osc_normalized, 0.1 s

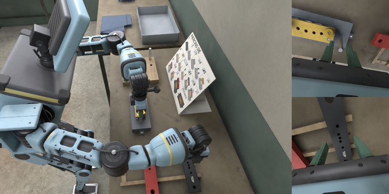R 677 -339 888, 0 0 -100, 100 0 0, 66. L 481 -86 947, 1 1 -100, 1 -100 -1, 32. Base. Camera 446 -709 1757, 7 66 -75, 99 -11 -1

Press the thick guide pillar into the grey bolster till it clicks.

[0.000, 0.000, 0.000, 0.000, 0.000, 0.000, -0.20, 0.017, 0.078, 0.123, 0.000, 0.000, 0.000, 0.42, 0.000, 0.000, 0.000]
